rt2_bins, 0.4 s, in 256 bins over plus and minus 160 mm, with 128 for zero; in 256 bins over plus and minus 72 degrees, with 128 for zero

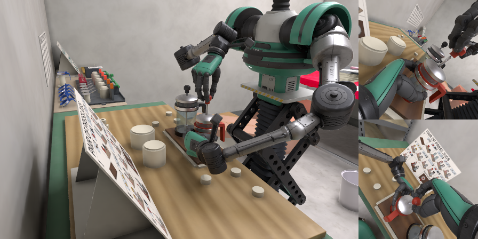R 383 115 231, 0 0 -100, 90 43 0, 21, tips 14 27 125, 24 61 126, 7 64 126, -10 43 56, -22 42 51. L 390 118 94, -75 -62 -24, -63 77 0, 62, tips 15 -9 124, 24 -86 125, 6 -87 125, -11 -43 56, -22 -42 51. Base. Camera 799 831 466, -38 -85 -36, -92 40 1

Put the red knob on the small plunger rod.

0 129 126 128 128 128 95 240 128 128 128 128 128 128 128 128 128 128 128 128 128 128 128 128 128 128 128 128 128 128 127 129 128 128 127 128 128 128 128 128 128 128 128 128 128 128 128 128
